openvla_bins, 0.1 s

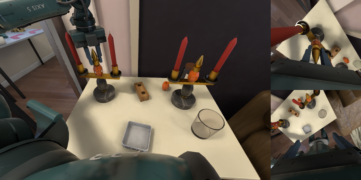R 170 -162 112, 0 71 70, 90 30 -31, 110. L -167 -124 468, 0 71 70, 84 -38 38, 28. Base. Head 26 45. Camera 455, 0 -71 -70

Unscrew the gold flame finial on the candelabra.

128 128 128 128 128 128 255 128 128 128 129 158 158 79 128 128 128 128 128
